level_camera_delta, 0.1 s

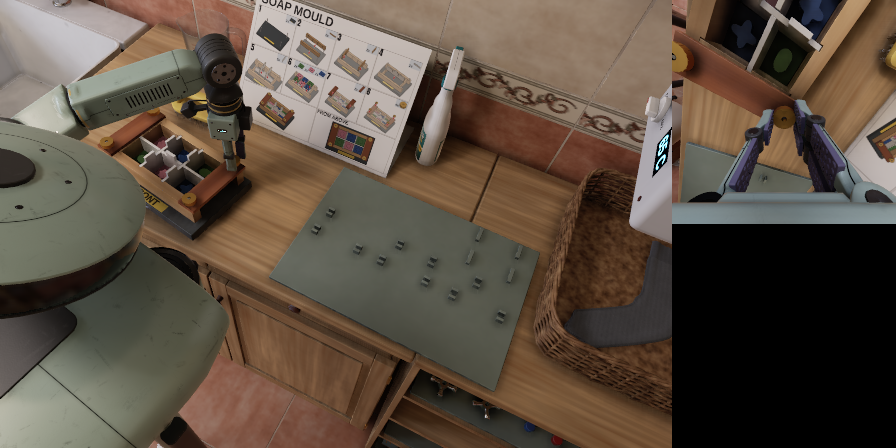R -163 810 719, 0 100 0, 8 0 100, 25. Base. Camera 911, 6 82 57, 100 -7 0

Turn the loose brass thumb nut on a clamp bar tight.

R499500501500554500475 B500500500
